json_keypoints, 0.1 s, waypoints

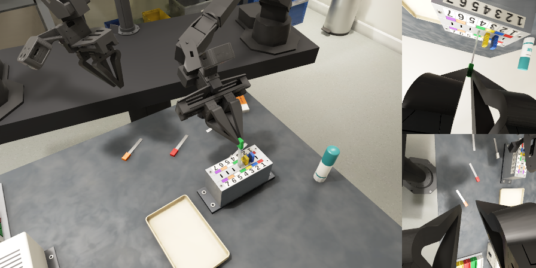R 377 -115 178, 25 28 -93, 83 43 35, 24. L 573 66 140, 91 16 -38, -17 99 1, 6. Camera 878 -126 534, -63 25 -74, 37 93 -1
{"right": {"points": [347.5, -148.0, 289.7, 359.1, -124.2, 170.6, 395.6, -105.4, 186.0]}, "left": {"points": [463.5, 47.1, 186.3, 570.5, 78.7, 140.3, 574.8, 53.2, 140.2]}}

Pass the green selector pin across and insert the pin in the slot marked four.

{"right": {"points": [347.1, -147.3, 290.0, 358.5, -123.2, 171.0, 395.1, -104.5, 186.3]}, "left": {"points": [464.3, 47.2, 183.6, 571.9, 75.6, 137.6, 575.1, 55.8, 137.4]}}
